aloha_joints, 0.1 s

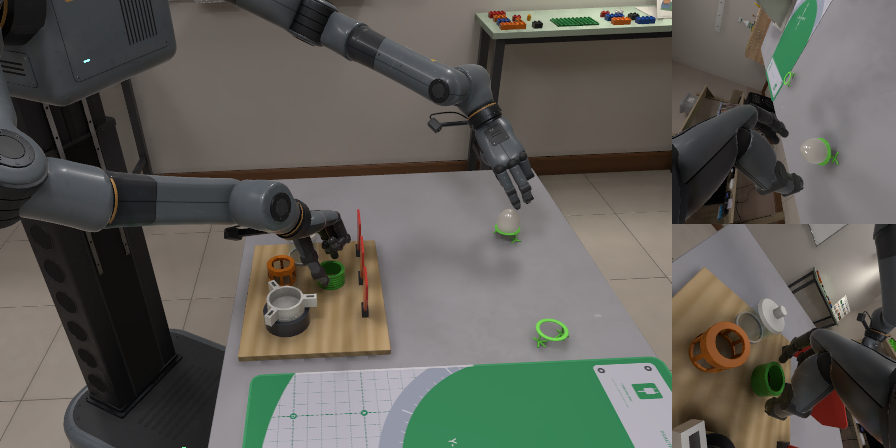R joints 52 44 -92 102 43 -18 -15, 484 31 804, 36 10 -93, -13 99 6, 38, tips 17 9 124, 27 82 125, 6 44 75, -13 40 67. L joints 38 46 -42 66 70 -34 -50, 725 330 853, 37 23 -90, -59 81 -3, 62, tips 17 -8 124, 27 -86 125, 6 -86 125, -13 -40 67. Torso joints 721. Camera 888 -680 1426, -40 73 -55, 89 46 -4
[0.668, 0.801, -0.730, 1.147, 1.224, -0.597, -0.879, 0.64, 0.017, -0.008, 0.124, 0.027, -0.086, 0.125, 0.006, -0.086, 0.125, -0.013, -0.040, 0.067, 0.907, 0.768, -1.600, 1.787, 0.748, -0.320, -0.264, 0.39, 0.017, 0.009, 0.124, 0.027, 0.082, 0.125, 0.006, 0.044, 0.075, -0.013, 0.040, 0.067, 0.721]

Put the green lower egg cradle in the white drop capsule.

[0.667, 0.801, -0.730, 1.149, 1.223, -0.596, -0.877, 0.65, 0.017, -0.007, 0.124, 0.027, -0.086, 0.125, 0.006, -0.086, 0.125, -0.013, -0.040, 0.066, 0.894, 0.756, -1.601, 1.766, 0.739, -0.309, -0.269, 0.31, 0.017, 0.012, 0.124, 0.027, 0.078, 0.125, 0.006, 0.044, 0.075, -0.013, 0.040, 0.066, 0.721]
